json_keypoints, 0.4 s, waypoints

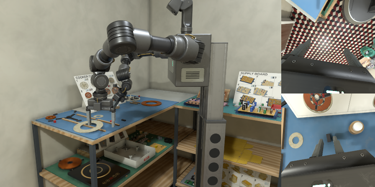R 518 -288 888, 51 -23 -83, -41 -91 0, 32. L 500 301 959, 0 0 -100, -98 20 0, 110. Base. Camera 303 1316 1312, 1 -98 -20, -100 -1 -1
{"right": {"points": [456.8, -259.9, 987.7, 528.9, -264.1, 888.4, 507.4, -311.4, 888.4]}, "left": {"points": [499.8, 300.7, 1078.9, 436.5, 313.9, 958.8, 563.8, 287.5, 959.1]}, "base": [0.0, 0.0, 0.000]}

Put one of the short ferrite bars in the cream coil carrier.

{"right": {"points": [470.9, -265.2, 965.2, 543.0, -269.0, 865.9, 521.7, -316.4, 865.9]}, "left": {"points": [499.8, 301.3, 1078.9, 436.5, 313.8, 958.7, 563.8, 287.5, 959.2]}, "base": [0.0, 0.0, 0.001]}
